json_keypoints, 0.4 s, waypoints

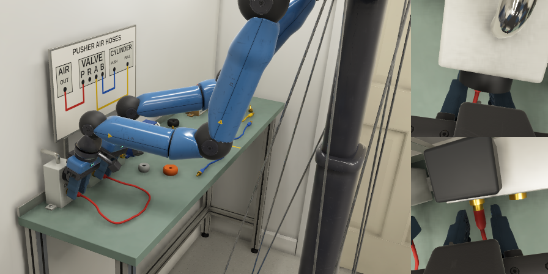R 541 181 52, 29 19 -94, 0 -98 -20, 30. L 541 309 53, 28 3 -96, -1 -100 -3, 30. Base. Camera -248 1284 775, 35 -84 -40, -91 -41 6
{"right": {"points": [505.2, 158.0, 164.5, 540.6, 205.9, 57.4, 540.5, 156.6, 47.1]}, "left": {"points": [507.5, 306.0, 168.1, 540.4, 284.0, 52.0, 540.7, 334.4, 53.5]}, "base": [0.0, 0.0, 0.000]}

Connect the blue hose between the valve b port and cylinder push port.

{"right": {"points": [483.6, 147.8, 220.8, 520.6, 194.4, 113.6, 518.8, 145.1, 103.3]}, "left": {"points": [487.0, 299.6, 223.4, 520.4, 278.6, 107.3, 519.3, 329.0, 108.8]}}
